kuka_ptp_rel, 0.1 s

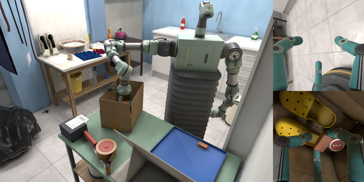R joints 97 90 -113 128 -132 97 18, 294 -454 892, -1 -7 -100, -99 14 0, 44, tips 0 -24 143, 31 11 145, -30 12 145. L joints -11 23 -107 32 -83 36 58, -312 292 454, -78 -12 -61, 19 89 -42, 80, tips 0 48 147, 41 -24 146, -42 -24 146. Torso joints 377. Base. Camera 1233 -235 1544, -86 -12 -50, -15 99 1

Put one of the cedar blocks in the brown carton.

R: PTP_REL {A1 -1.44, A2 -0.67, A3 -0.67, A4 -0.71, A5 -0.27, A6 -2.31, A7 1.39}
R: GRIP(28.5)
L: GRIP(80.1)
